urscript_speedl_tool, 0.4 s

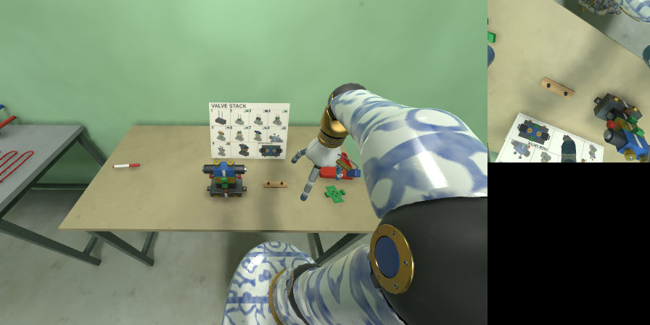R 213 436 331, 0 100 0, -100 0 0, 142, tips 0 -82 147, 71 41 147, -71 41 147. Base. Head 0 48. Camera 732, 0 74 67, 100 0 0

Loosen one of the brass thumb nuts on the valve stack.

speedl(in_tool([-0.036, 0.067, -0.024, 0.00, 0.00, 1.20]), a=5)
rq_move(37)
set_thumb([0.000, 0.036, 0.000])
set_index([-0.029, -0.016, 0.001])
set_middle([0.029, -0.016, 0.001])
set_base([-0.001, -0.001, 0.000])
set_head([0.00, 0.00])
